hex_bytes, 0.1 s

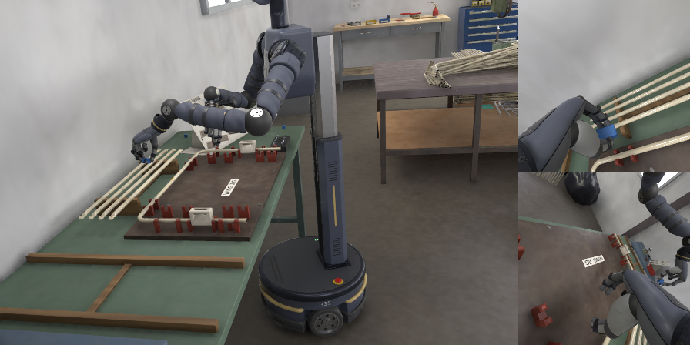R -263 616 1940, -23 96 -13, 27 -6 -96, 50, tips 15 14 124, 24 79 125, 6 79 125, -10 40 66, -21 39 60. L -473 538 1589, -14 99 7, 99 15 -3, 18, tips 14 -29 125, 23 -60 126, 6 -62 125, -10 -43 56, -22 -42 51. Base. Camera 1562, -4 37 93, 99 11 0

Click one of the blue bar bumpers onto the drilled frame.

8008008008008008007A880080080080080080080080080080080080080080080077A7FD924750851863F84800800800800800800800800800800800800800800800800800800
